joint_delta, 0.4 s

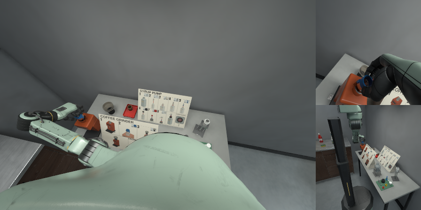R joints -79 42 63 -44 -101 81, 345 622 269, 11 0 -99, 97 -20 11, 32, tips 18 29 148, 30 81 150, 8 81 150, -14 52 68. Torso joints 775. Base. Head 12 57. Camera 99 14 961, 53 11 -84, 20 -98 0

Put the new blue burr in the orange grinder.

R501496502501506497485t504533489i498483495m499483494r500500500 B500500500 E500500
